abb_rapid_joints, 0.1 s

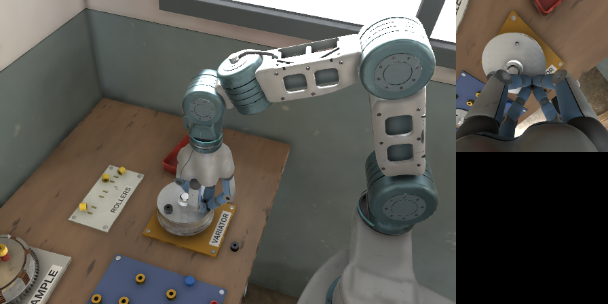R joints 75 -97 12 109 0 60 -167, 430 -26 89, 0 0 -100, -99 -17 0, 12, tips 0 -15 156, 16 0 157, 0 16 156, -15 0 157. Torso joints 486. Camera 130 449 764, 34 -64 -69, -86 -52 5
MoveAbsJ [75.1,-97.3,12.1,108.5,-0.3,59.5,-167.2], vmax, fine, tool0;
g_MoveTo 12.2;
Set_thumb [0.0,-15.1,156.2];
Set_index [15.7,0.0,156.7];
Set_middle [0.0,16.1,156.3];
Set_ring [-15.5,0.0,156.5];
Set_torso [485.7];

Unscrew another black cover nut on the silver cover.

MoveAbsJ [75.1,-97.4,11.8,108.4,-0.2,59.9,-166.8], vmax, fine, tool0;
g_MoveTo 0.0;
Set_thumb [0.0,-8.1,153.2];
Set_index [4.7,0.0,151.6];
Set_middle [0.0,5.1,151.3];
Set_ring [-4.5,0.0,151.5];
